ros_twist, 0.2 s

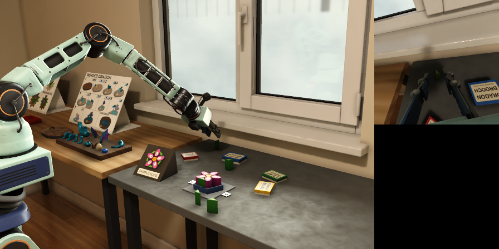R 782 -140 888, 76 12 -64, 16 -99 0, 35. Base. Camera -398 -1093 1343, 71 66 -27, 67 -74 -4

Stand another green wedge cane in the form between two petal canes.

twist: {linear: {x: 0.027, y: 0.004, z: -0.018}, angular: {x: 0.00, y: 0.00, z: 0.00}}
gripper: {position: 0.035}
cmd_vel: {linear: {x: 0.000, y: 0.000}, angular: {z: 0.00}}
